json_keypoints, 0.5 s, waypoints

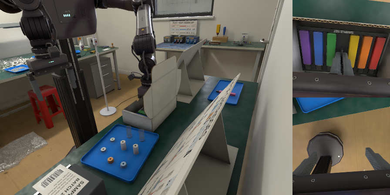R 360 -260 1004, 0 0 -100, 0 -100 0, 110. L 535 39 838, 0 0 -100, -10 100 0, 3. Base. Camera 954 -471 1232, -58 67 -46, 78 63 -6
{"right": {"points": [360.5, -260.4, 1123.8, 360.2, -195.0, 1004.0, 360.2, -325.0, 1003.7]}, "left": {"points": [534.9, 38.1, 957.6, 533.9, 50.1, 837.7, 536.1, 27.1, 837.6]}, "base": [0.0, 0.0, 0.000]}

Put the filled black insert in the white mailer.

{"right": {"points": [360.3, -260.1, 1123.9, 360.1, -194.9, 1004.0, 360.2, -324.9, 1003.8]}, "left": {"points": [539.5, 45.5, 954.4, 538.6, 56.0, 834.5, 540.5, 36.1, 834.4]}, "base": [0.0, 0.1, 0.000]}
